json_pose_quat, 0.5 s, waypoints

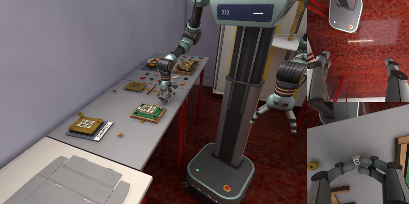R 252 -331 10, 1 0 -100, 99 16 1, 7, tips 0 -15 129, 12 11 131, -12 7 130. L 262 250 115, 0 0 -100, -21 98 0, 126, tips 0 75 145, 12 -74 147, -12 -74 147. Base. Camera 1011 319 621, -60 -60 -53, -68 73 -6
{"right": {"position": [0.252, -0.331, 0.010], "rotation": [0.002, 0.647, 0.762, 0.005], "gripper": 0.007, "thumb": [0.000, -0.015, 0.129], "index": [0.012, 0.011, 0.131], "middle": [-0.012, 0.007, 0.130]}, "left": {"position": [0.262, 0.250, 0.115], "rotation": [0.000, 0.107, -0.994, -0.001], "gripper": 0.126, "thumb": [0.000, 0.075, 0.145], "index": [0.012, -0.074, 0.147], "middle": [-0.012, -0.074, 0.147]}, "base": [0.000, 0.000, 0.000]}

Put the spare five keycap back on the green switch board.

{"right": {"position": [0.252, -0.331, 0.021], "gripper": 0.000, "thumb": [0.000, -0.013, 0.128], "index": [0.012, 0.007, 0.129], "middle": [-0.012, 0.007, 0.129]}, "left": {"position": [0.263, 0.250, 0.115]}}
